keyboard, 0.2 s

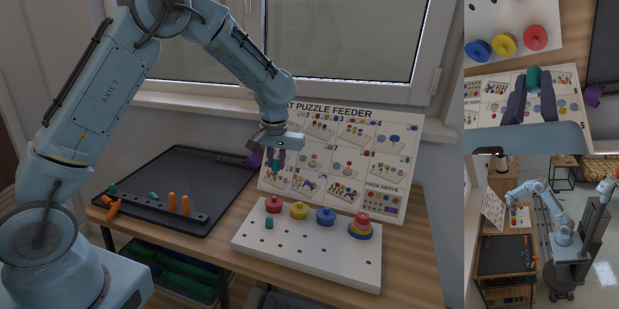R 95 366 696, 0 100 0, -90 0 43, 19. Base. Camera 532, -1 44 90, 100 3 0

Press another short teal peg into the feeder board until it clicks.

> d23 f17 s36 x19
